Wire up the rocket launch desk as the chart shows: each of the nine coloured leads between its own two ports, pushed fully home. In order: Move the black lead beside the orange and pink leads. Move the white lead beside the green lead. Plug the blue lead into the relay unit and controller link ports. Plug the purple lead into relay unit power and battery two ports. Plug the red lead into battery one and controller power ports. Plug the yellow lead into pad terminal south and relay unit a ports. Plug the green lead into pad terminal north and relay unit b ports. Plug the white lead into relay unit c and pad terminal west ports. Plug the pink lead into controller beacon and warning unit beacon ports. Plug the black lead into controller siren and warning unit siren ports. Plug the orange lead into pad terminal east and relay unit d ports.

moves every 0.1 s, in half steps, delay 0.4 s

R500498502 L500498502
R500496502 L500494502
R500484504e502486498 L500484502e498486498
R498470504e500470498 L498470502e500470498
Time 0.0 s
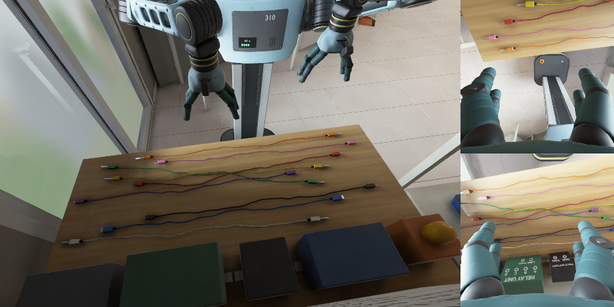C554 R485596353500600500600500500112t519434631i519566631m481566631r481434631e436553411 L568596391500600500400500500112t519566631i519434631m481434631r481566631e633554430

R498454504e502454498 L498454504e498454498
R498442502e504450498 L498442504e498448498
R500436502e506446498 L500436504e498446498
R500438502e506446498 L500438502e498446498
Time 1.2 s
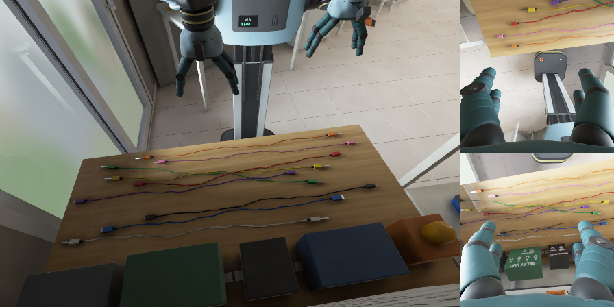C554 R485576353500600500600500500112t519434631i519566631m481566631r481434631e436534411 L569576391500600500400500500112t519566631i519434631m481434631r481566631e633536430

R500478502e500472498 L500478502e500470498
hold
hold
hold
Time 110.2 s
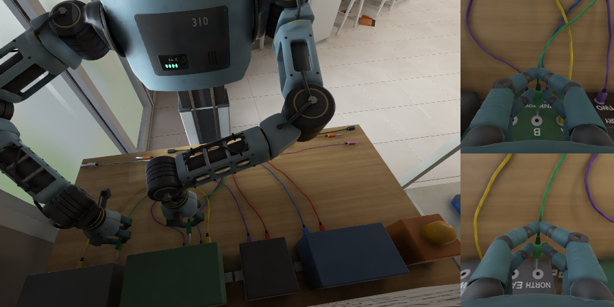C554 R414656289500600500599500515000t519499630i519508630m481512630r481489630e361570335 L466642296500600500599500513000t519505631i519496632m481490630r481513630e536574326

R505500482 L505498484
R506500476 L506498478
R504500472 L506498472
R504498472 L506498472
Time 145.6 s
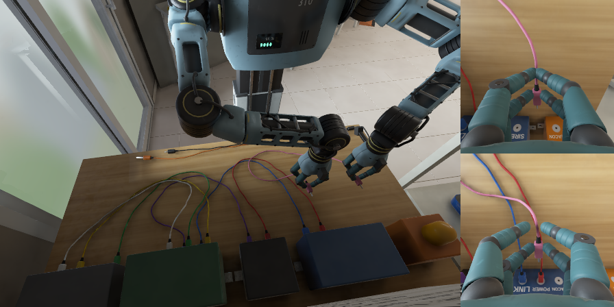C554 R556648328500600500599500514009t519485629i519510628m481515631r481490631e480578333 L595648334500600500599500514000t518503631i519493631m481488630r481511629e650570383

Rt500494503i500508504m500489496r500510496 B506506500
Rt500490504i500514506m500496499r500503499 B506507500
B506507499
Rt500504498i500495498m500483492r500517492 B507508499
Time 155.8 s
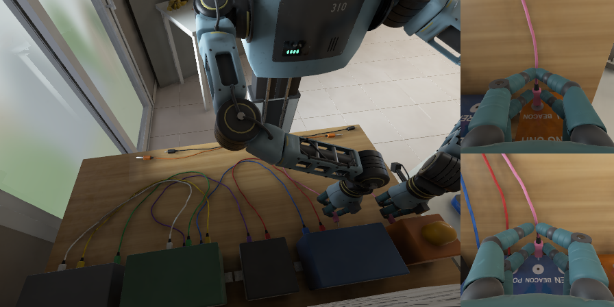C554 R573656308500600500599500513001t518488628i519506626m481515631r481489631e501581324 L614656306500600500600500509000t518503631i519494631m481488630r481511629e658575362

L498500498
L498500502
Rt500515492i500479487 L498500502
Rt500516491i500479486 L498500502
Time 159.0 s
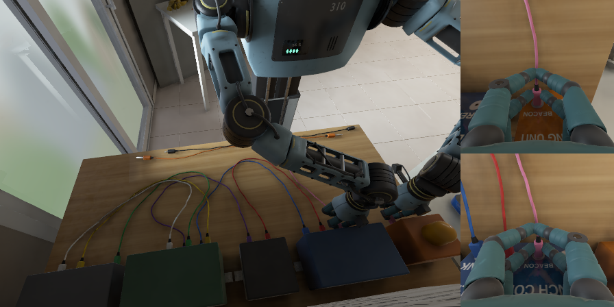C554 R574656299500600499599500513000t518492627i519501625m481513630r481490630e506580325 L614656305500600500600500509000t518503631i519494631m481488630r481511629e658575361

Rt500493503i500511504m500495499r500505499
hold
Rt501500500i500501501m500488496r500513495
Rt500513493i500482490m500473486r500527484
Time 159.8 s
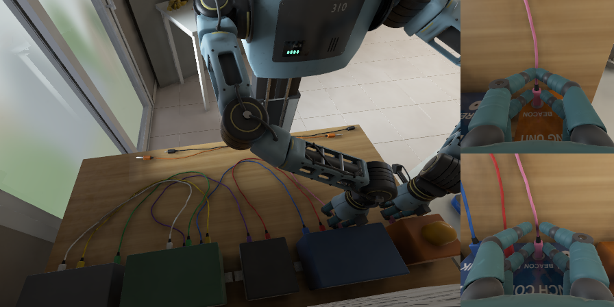C554 R574656299500600498599500512007t519487629i519510628m481514631r481489631e504580325 L614656305500600500600500509000t518503631i519494631m481488630r481511629e658575362

Rt500500501i500499499m500482492r500518491
Rt500493503i500509504m500492497r500508497
Rt500492503i500511504m500495498r500505498
Rt500494501i500508503m500493497r500507497
Rt500509496i500489494m500477489r500523488
Rt500521489i500472482m500464478r500535476
Rt500523487i500469478m500460473r500539471
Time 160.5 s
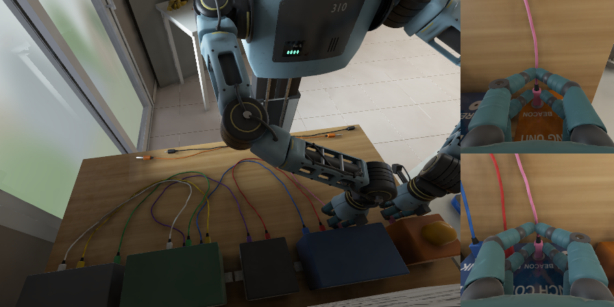C554 R574656299500600498599500512001t518489629i519506626m481515631r481489631e504580325 L614656305500600500600500509000t518503631i519493631m481488630r481511629e658575362

Rt500514492i500479486m500463476r500536474
Rt500508496i500488493m500470483r500529482
Rt500501499i500497498m500479490r500521489
Rt500495502i500505502m500488495r500512495
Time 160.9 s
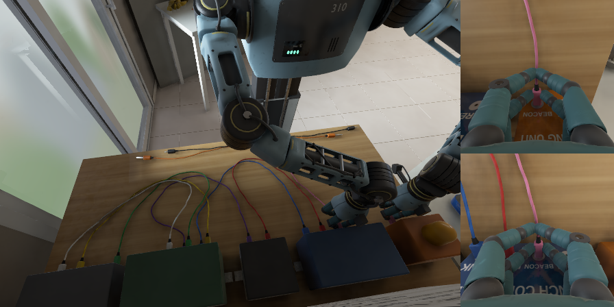C554 R574656299500600498599500512000t518492626i519503624m481514631r481490631e504580325 L614656305500600500600500509000t518503631i519493631m481488630r481511629e658575362

Rt500491504i500512505m500495499r500505499
Rr500505498
Rt500500501i500501501m500488496r500512495
Rt500514493i500481490m500473485r500527484
Rt500524486i500468478m500461473r500538472
Rt500520488i500472480m500461473r500539471
Rt500515491i500478484
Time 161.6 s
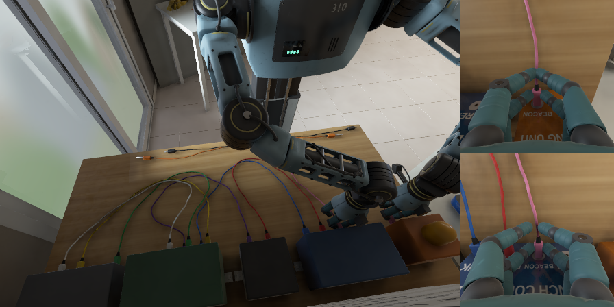C554 R574656299500600498599500512010t518485630i519511628m481515631r481489631e504580325 L614656305500600500600500509000t518503631i519493631m481488630r481511629e658575362

Rt500513492i500481486m500463475r500537473
Rt500507496i500488492m500470482r500530481
Rt500501500i500497498m500478490r500522489
Rt500495502i500506502m500487495r500513494
Rt500490504i500513505m500495498r500505498
Ri500512505m500495498
Rt500502499i500497499m500483493r500517492
Rt500517492i500478488m500469483r500531482
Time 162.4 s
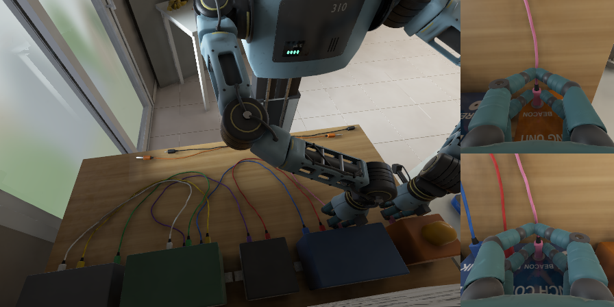C554 R574656299500600498599500512000t518491626i519502624m481514631r481490631e504580325 L614656305500600500600500509000t518503631i519493631m481488630r481511629e658575362

Rt500525486i500467477m500460472r500539471
Rt500519490i500474482m500461473
Rt500511495i500484490m500466479r500534478
Rt500505498i500492496m500474486r500526485
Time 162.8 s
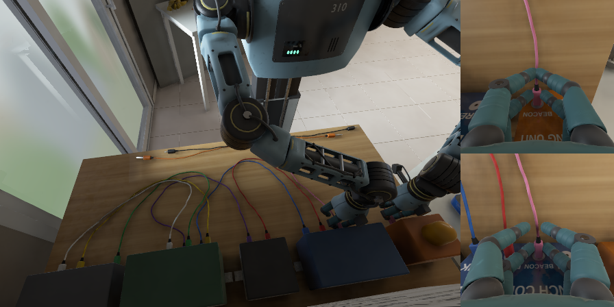C554 R574656299500600498599500512013t518483630i519512628m481515631r481489631e504580325 L614656305500600500600500509000t518503631i519493631m481488630r481511629e658575362

Rt500499501i500501501m500482492r500517492
Rt500493503i500510504m500492497r500508497
Rt500491503i500512505m500495498r500505498
Rt500495502i500507503m500491497r500509496
Rt500510496i500488494m500476488r500524487
Rt500522489i500471481m500463476r500536475
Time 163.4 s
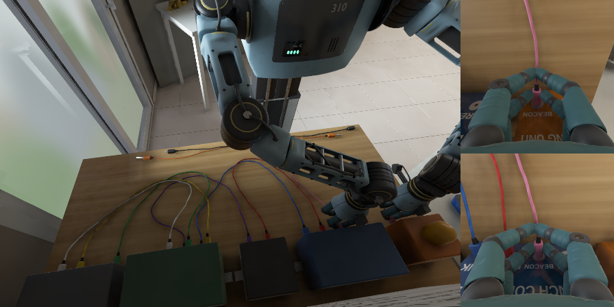C554 R574656299500600498599500512000t518490627i519503625m481514631r481490631e504580325 L614656305500600500600500509000t518503631i519493631m481488630r481511629e658575362

Rt500522488i500470479m500460473r500539472
Rt500514492i500479486m500462475r500537474
Rt500508496i500488493m500470483r500530482
Rt500502499i500497498m500478489r500522488
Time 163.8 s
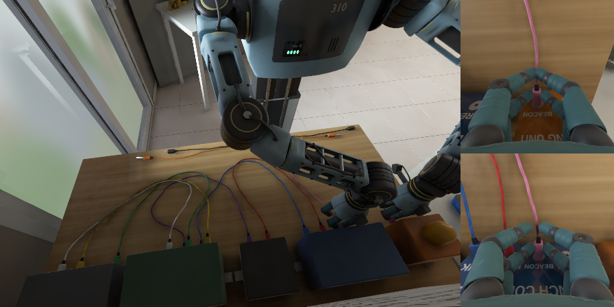C554 R574656299500600498599500512000t518490628i519506626m481514631r481490631e504580325 L614656305500600500600500509000t518503631i519493631m481488630r481511629e658575362

Rt500495502i500505502m500487495r500513494
Rt500490504i500513505m500495499r500505498
hold
Rt500503499i500498499m500483493r500517492
Rt501517491i500478487m500469482r500531481
Rt501525486i500467478m500460472r500539471
Rt500518490i500474483
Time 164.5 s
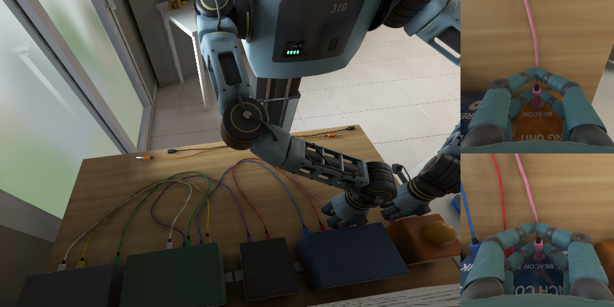C554 R574656299500600498599500512002t518488628i519506626m481515631r481489631e504580325 L614656305500600500600500509000t518503631i519493631m481488630r481511629e658575362

Rt500511495i500484490m500466479r500534478
Rt500505498i500492496m500474486r500526485
Rt500499501i500501501m500482492r500517492
Rt500493503i500510504m500492497r500508497
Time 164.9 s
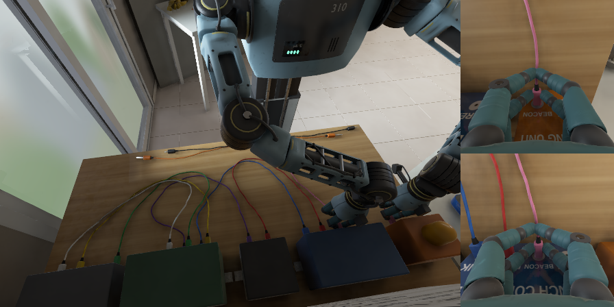C554 R574656299500600498599500512000t519492626i519502624m481514631r481490631e504580325 L614656305500600500600500509000t518503631i519493631m481488630r481511629e658575362

Rt500491503i500512505m500495498r500505498
Rt500495502i500507503m500491497r500509497
Rt500510496i500488494m500476488r500524487
Rt500522489i500471481m500463476r500536475
Rt500522487i500470479m500460473r500539471
Rt500514492i500479486m500462475r500537474
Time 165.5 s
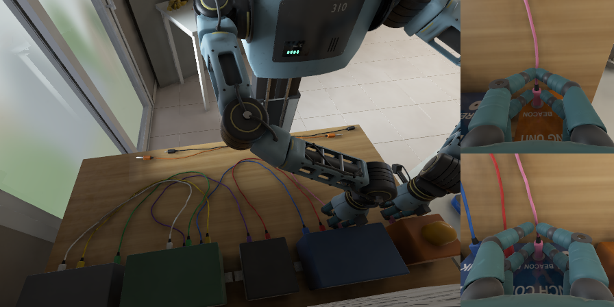C554 R574656299500600498599500512002t519488628i519506626m481515631r481489631e504580325 L614656305500600500600500509000t518503631i519493631m481488630r481511629e658575362

Rt500508496i500488493m500470483r500530482
Rt500501499i500497498m500478489r500522488
Rt500495502i500505502m500487495r500513494
Rt500490504i500513505m500495498r500505498
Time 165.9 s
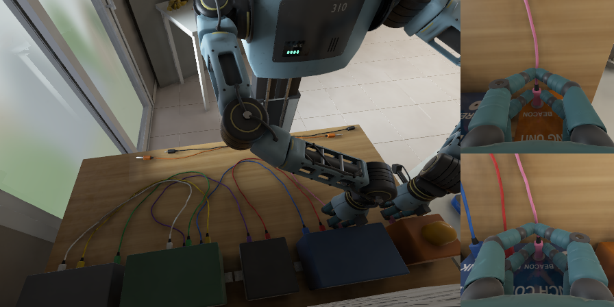C554 R574656299500600498599500512000t519492626i519502624m481514631r481490631e504580325 L614656305500600500600500509000t518503631i519493631m481488630r481511629e658575362

hold
Rt500504498i500496498m500482492r500518491
Rt500518491i500477486m500468481r500532480
Rt500525486i500467478m500460473r500539471
Rt500517490i500476483
Rt500510495i500485491m500467480r500533479
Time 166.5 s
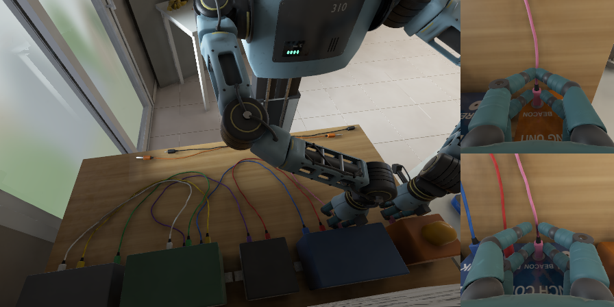C554 R574656299500600498599500512011t519484630i519511628m481515631r481489631e504580325 L614656305500600500600500509000t518503631i519493631m481488630r481511629e658575362

Rt500504499i500493497m500475487r500525486
Rt500498501i500502501m500483493r500517492
Rt500492504i500511505m500493498r500507498
Rt500491503i500512505m500495498r500505498
Rt500496502i500507503m500491497r500509496
Rt500511495i500486493m500476488r500524487
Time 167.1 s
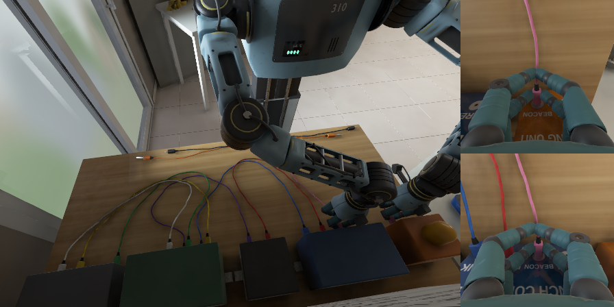C554 R574656299500600498599500512000t519491627i519502624m481514631r481490631e504580325 L614656305500600500600500509000t518503631i519493631m481488630r481511629e658575362

Rt500523488i500470481m500463476r500536475
Rt500522487i500469479m500460472r500539471
Rt500514492i500479486m500462475r500537474
Rt500508496i500488492m500470482r500530481
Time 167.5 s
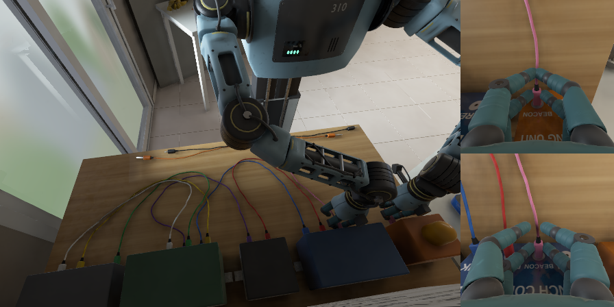C554 R574656299500600498599500512011t519484630i519512628m481515631r481489631e504580325 L614656305500600500600500509000t518503631i519493631m481488630r481511629e658575362

Rt500502499i500496498m500478489r500522488
Rt500496502i500505502m500487495r500513494
Rt500491504i500513505m500495498r500505498
hold
Rt500495502i500508503
Rt500499500i500502501m500494498
Rt500501500i500499501r500506498 Li500539469r500467477
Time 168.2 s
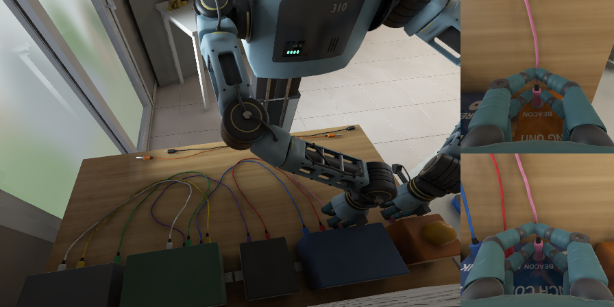C554 R574656299500600498599500512000t519491627i519503625m481514631r481490631e504580325 L614656305500600500600500509000t518503631i519493631m481488630r481511629e658575362

R498500500t500498500i500503501m500498499r500501499 Lt500484489i500528481m500525486r500476486
Rt500492501i500510502m500506500r500491500 L498500498t500506498i500502495m500504497r500497498
Rt500489501i500514502m500511500r500485500 Lt500520500i500482499m500487501r500514501
R498496502t500491501i500512501m500512500r500485500 L498496500t500521500i500478500m500484501r500516501
R497474514m500508500 L497480508t500519502m500483502r500518502
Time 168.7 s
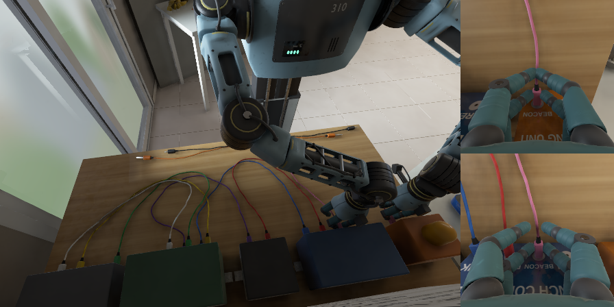C554 R574656299500600498599500512013t519484630i519513629m481515631r481489631e504580325 L614656305500600500600500509000t518503631i519493631m481488630r481511629e658575362

R492452531r500495500e475478486 L496460522i500489501m500491501r500509501
R477442568e451476482 L492450552t500504500i500496500m500498500r500503500
R456448599500504500500e433484485 L490452579500498500500i500499500m500501500r500499500
R422462602502516500500e408494491 L495466594502484500500
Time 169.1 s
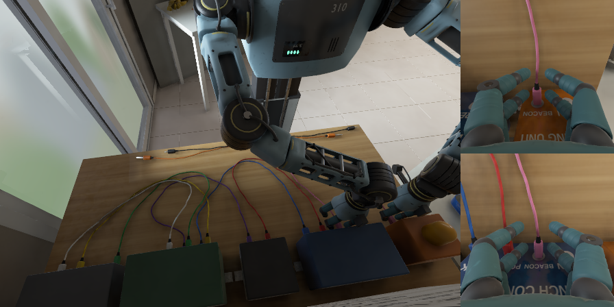C554 R574656299500600498599500512036t519473631i519525631m481525631r481476631e504580325 L614656304500600500600500509026t518521631i519479631m481477630r481522630e658575362

R393474586502528500500e390498500 L501482592502468498500
R371486562504540500500e375500510 L504494577502452500500
R362492546504548502500e368498522 L505500563502442500500
R357496531504556502500e367492534 L506502551502438500500
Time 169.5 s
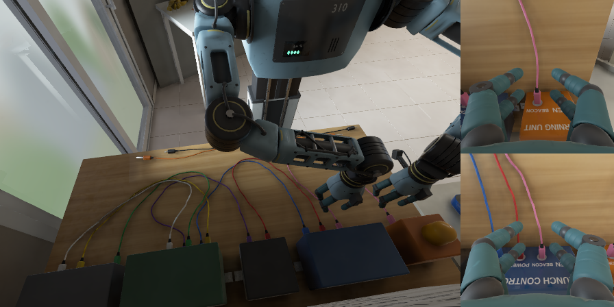C554 R571647309501600497599500512039t519473631i519528631m481527631r481473631e496577322 L613649312500600499600500509039t518527631i519473631m481472631r481528631e663571367

R356496525504560502500e368484546 L507502545502438500500
R356498519502564502500 L507502541502438500500
R356498515502566502500 L507502539500438500500
R355500509502568502500 L507504535500438500500
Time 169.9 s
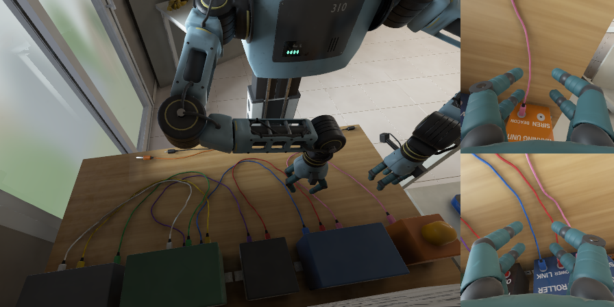C554 R547644322501600498599499486039t519473631i519528631m481527631r481473631e474577323 L614646327500600499592500539039t518528631i519473631m481473631r481527631e668569376

R353502507502570500500 L510504533500438500500
R353502505502570500500 L512504533502438500500
R353504507502568500500 L512504533500438500500
R353506507502564502500 L514504533500438500500
